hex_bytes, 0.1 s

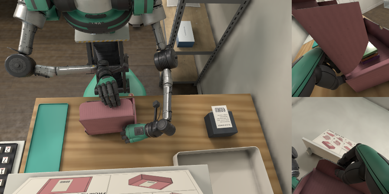R -77 676 293, 33 24 -91, 5 -97 -24, 0, tips 15 41 124, 20 53 126, 4 53 125, -13 52 123, -27 54 109. L -33 861 232, -25 96 16, 96 22 17, 11, tips 15 -34 124, 21 -60 126, 4 -59 125, -13 -60 122, -28 -62 109. Base. Camera 1696, 5 90 43, 100 -5 0

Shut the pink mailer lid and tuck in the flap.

7F177581276D8227D4FFF800800800800800800800800800800800800800800800800800800800800800E46800800800800800800800800800800800800800800800800800800
